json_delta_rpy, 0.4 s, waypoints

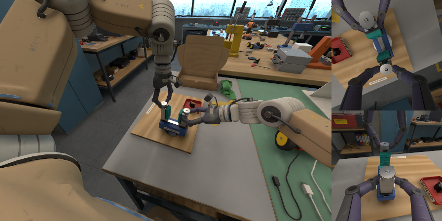R 458 192 130, -7 87 -50, 100 8 0, 23, tips 0 -20 145, 0 19 146. L 439 297 169, 0 0 -100, -99 14 0, 24, tips 0 19 146, 0 -21 146. Base. Head 34 41. Camera 97 50 499, 62 42 -66, 57 -82 0

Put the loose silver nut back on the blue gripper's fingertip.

{"right": {"position": {"x": 0.0, "y": -0.5, "z": 1.0}, "rotation": {"roll": 0.0, "pitch": 0.0, "yaw": -0.6}, "grip": 0.07, "thumb": {"thumb_x": 0.0, "thumb_y": 34.8, "thumb_z": -19.8}, "index": {"index_x": 0.0, "index_y": -47.8, "index_z": -33.2}}, "left": {"position": {"x": -0.2, "y": -0.3, "z": -0.6}, "rotation": {"roll": -0.1, "pitch": -0.1, "yaw": -52.5}, "grip": 0.07, "thumb": {"thumb_x": 0.0, "thumb_y": -9.6, "thumb_z": -3.2}, "index": {"index_x": 0.0, "index_y": 15.0, "index_z": -4.9}}, "base": {"forward": 0.5, "left": -0.1, "turn_left": 0.0}}
